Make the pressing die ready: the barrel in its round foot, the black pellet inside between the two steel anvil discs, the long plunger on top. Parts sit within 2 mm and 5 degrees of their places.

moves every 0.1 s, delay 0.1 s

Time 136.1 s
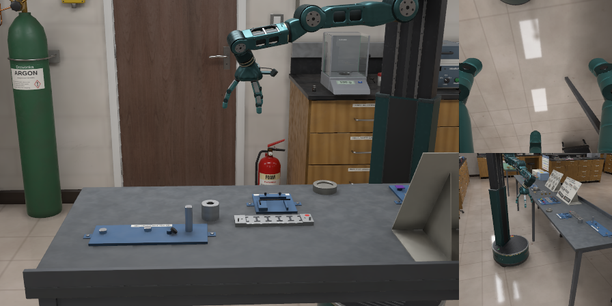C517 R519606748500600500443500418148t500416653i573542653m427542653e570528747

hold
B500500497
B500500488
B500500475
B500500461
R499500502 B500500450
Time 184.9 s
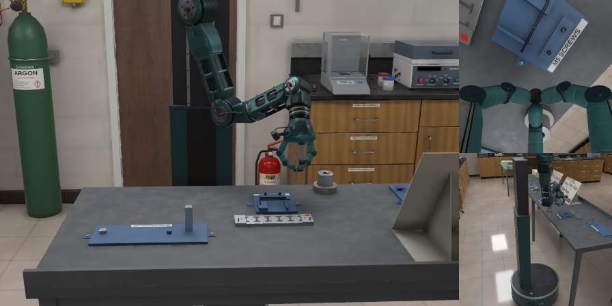C517 R557633651499600500490500600013t500484638i515508638m489506636e502600699

R541501532501490499500i492493493
R537501529500489499500i492493493
R531501525500490500500i492493493
R523503518500490500500i492493493
R514506511501490499500i492493493
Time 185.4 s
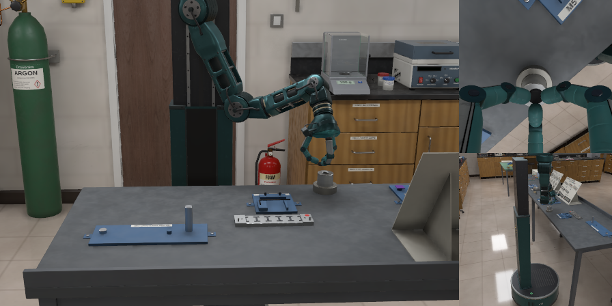C517 R575634665499600500474500596014t500484638i515508638m489506636e510597701

R507507506501492499500i492493493
Ri492493494
R500502500i492493494
Ri492493494
Ri492492494
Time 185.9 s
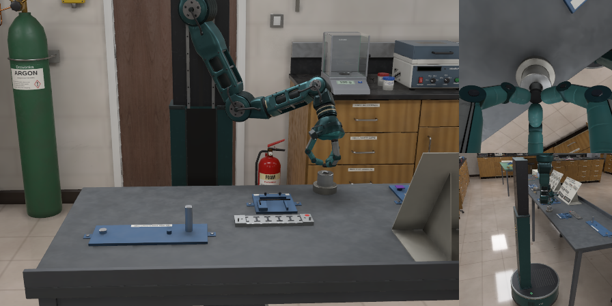C517 R577636667500600500465500594014t500484638i515508638m489506636e511597702

Ri492492494m505497497
Ri492492494
R500502500i492492494
R501507502i492492493
R501510502i492492493
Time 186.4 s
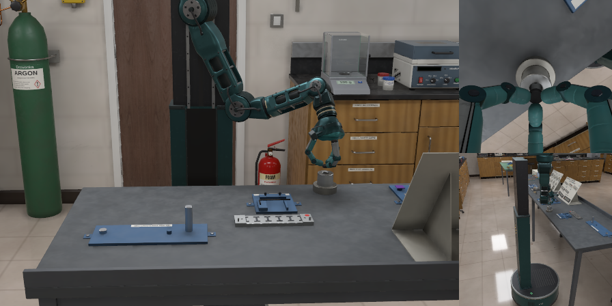C517 R578637667500600500465500594013t500484638i515508638m489506636e511597702

R501510501i492492493
R500508501i492492493
R500506500i492492493
R500505500i492492494
R500505500i492492494
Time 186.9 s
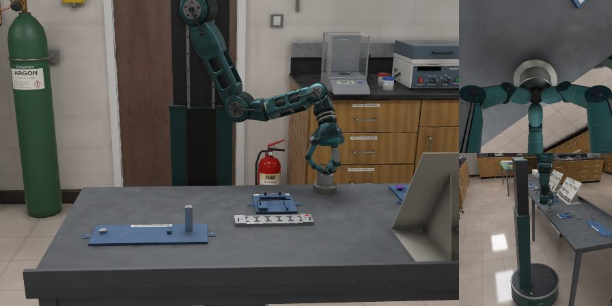C517 R578642667500600500465500594013t500484637i515508638m489506636e510597703

R500504500i492492494
Ri492492493
Ri492492493
Ri492492493
Ri492492494
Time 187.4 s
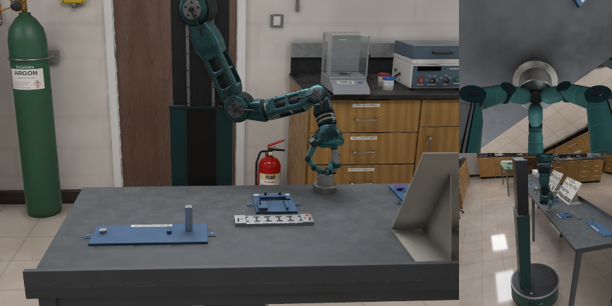C517 R578642667500600500465500594014t500484637i515508638m489506637e510597703

Rt500504497i496496497m502499498
Rt500500501i499500500m501500500
Rt500499500i501500500m499501500
Rt500498500i502501500m498501500
Rt500497500i503502500m497502500
Rt500496500i504502500m497502500
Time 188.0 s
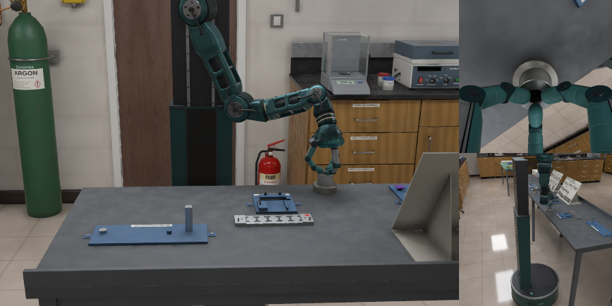C517 R578643667500600500465500594016t500483637i516509637m488507636e510597703

Rt500493500i506504500m493504500
Rt500493500i506503500
Rt500494500i505503500
hold
Rt500499500
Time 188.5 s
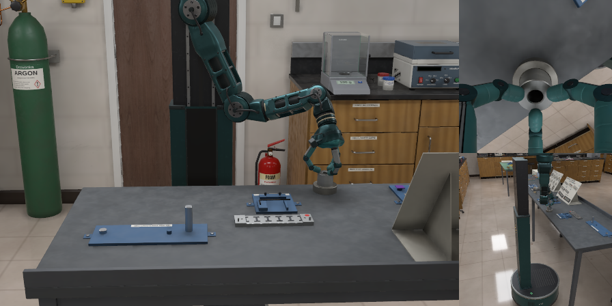C517 R578643667500600500465500594032t500474636i522513637m481511637e510597703

Rt500502500i499500500
Rt500503499i498499499m502499499
Rt500505498i495497497m505497497
Rt500506497i493496496m507496496
R498495499t500504498i495497497m505497497
R495486497t500500501i499500500m499501500
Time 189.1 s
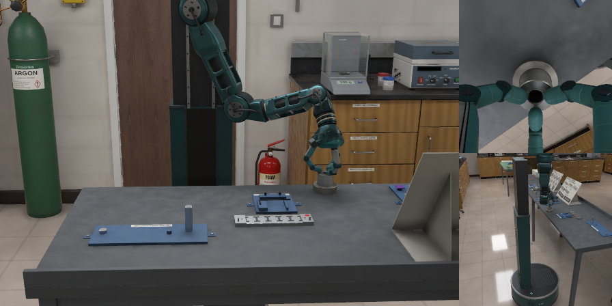C517 R578643667500600500465500594020t500481634i517510633m486508634e510597703

R485482492500501500500t500495502i504502503m494504503
R472487485500504500500t500495502i505503503m492504503
R461494479500507500500
R455498476500510500500i502501501
R453501475500512501500
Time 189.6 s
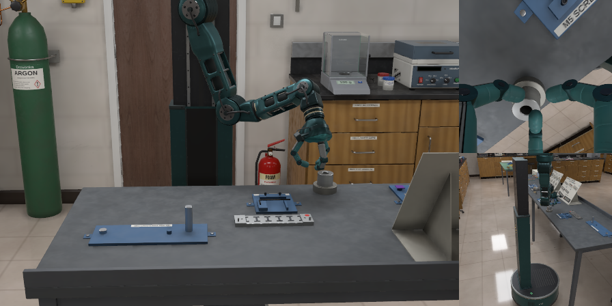C517 R562636659501600500474500597031t500476636i521512636m480512636e500601702

R452502474500513501500
R452503474500513501500
R453503474500513500500
R453502474499513500500
R453502474499513501500
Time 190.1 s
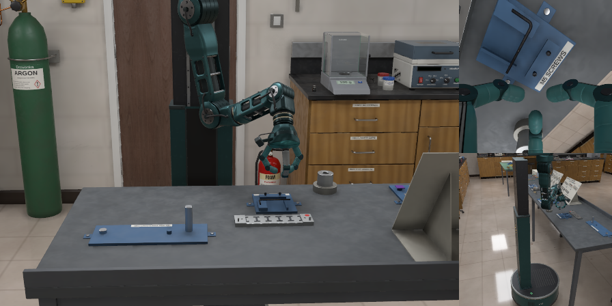C517 R536638645501600500498500600031t500476636i521512636m479512636e488603703

R452503475500512501500
R452503474500512501500
R453502475499513501500
R454502474499513501500
R453502474500513501500
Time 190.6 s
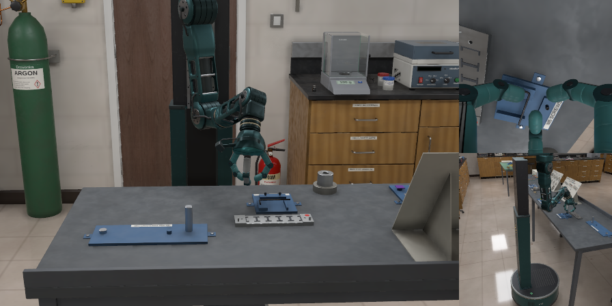C517 R513639634501600500519500598031t500476636i521512636m479512636e483604703

R453502474500512501500
R453502474499512500500
R453503474499513501500
R453502474499513501500
R453502474500512501500
